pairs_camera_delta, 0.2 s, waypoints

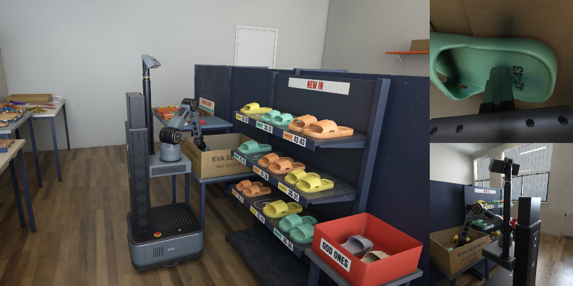R -67 124 2378, 36 80 48, -80 53 -29, 0. Base. Camera 1375, 3 -96 -27

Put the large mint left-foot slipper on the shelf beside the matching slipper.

position x=+0 y=+1 z=-1 rotation rx=+0.0 ry=+0.1 rz=+0.1 | base forward=+0 left=+0 turn_left=+0.0
